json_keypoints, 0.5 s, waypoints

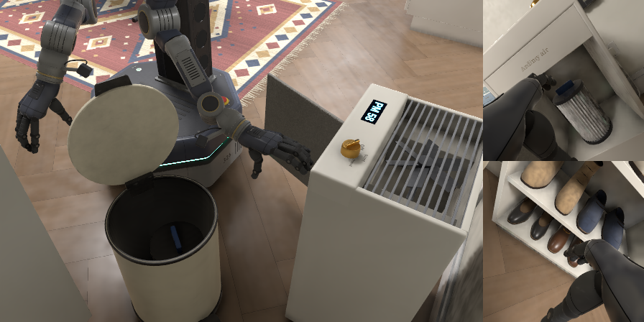R 427 10 393, 0 0 -100, 100 0 0, 96, tips 15 -12 123, 21 106 124, 4 106 125, -13 107 122, -28 104 102. L 214 546 351, 5 58 -81, -1 -81 -58, 96, tips 15 33 110, 21 -126 110, 4 -127 111, -12 -127 108, -30 -122 87. Camera 851 824 1076, -61 -37 -70, -53 85 1
{"right": {"points": [427.1, 10.6, 513.2, 368.9, 10.4, 393.4, 484.9, 10.5, 393.1], "thumb": [14.9, -12.0, 123.1], "index": [21.1, 105.6, 124.2], "middle": [3.9, 106.3, 125.3], "ring": [-12.6, 106.7, 121.6], "little": [-28.2, 104.3, 102.2]}, "left": {"points": [208.4, 476.0, 448.1, 213.8, 499.0, 316.9, 214.4, 593.1, 384.7], "thumb": [14.9, 32.6, 109.5], "index": [21.0, -126.2, 110.4], "middle": [4.2, -126.6, 111.4], "ring": [-12.0, -127.0, 108.0], "little": [-29.6, -122.1, 87.0]}}

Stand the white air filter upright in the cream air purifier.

{"right": {"points": [427.0, 10.6, 513.2, 368.9, 10.4, 393.3, 484.9, 10.5, 393.2]}, "left": {"points": [208.6, 470.3, 449.1, 213.9, 492.4, 317.8, 215.0, 586.9, 385.0], "thumb": [14.5, 33.4, 110.1], "index": [21.1, -126.1, 110.5], "middle": [4.1, -126.9, 111.4], "ring": [-12.0, -126.8, 108.1], "little": [-29.7, -122.7, 86.7]}}
